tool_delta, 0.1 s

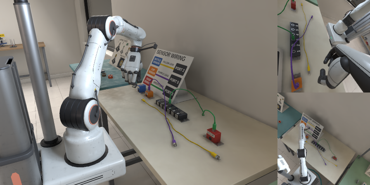R -30 415 1235, 2 97 23, -31 23 -92, 12, tips 24 43 155, 25 91 156, 9 62 105, -14 57 94, -30 55 84. Base. Camera 529, -2 35 94, 100 4 0

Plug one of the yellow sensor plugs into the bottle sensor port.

R504497509501497518500t500499500i500500500m500500500r500500500l500500500 B500500500
